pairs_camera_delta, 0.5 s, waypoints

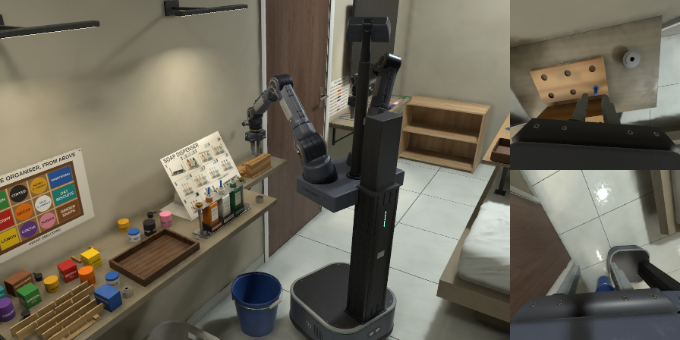R 598 -306 2550, 2 91 41, 59 32 -74, 55. L 5 -101 2396, 2 91 40, 78 -27 57, 25. Base. Camera 982, -2 -91 -41

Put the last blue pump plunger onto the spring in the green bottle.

R: position x=+0 y=+0 z=+0 | L: position x=+3 y=+37 z=+16 rotation rx=+0.4 ry=-0.4 rz=-0.5 grip=-25 | base forward=+0 left=+0 turn_left=+0.0
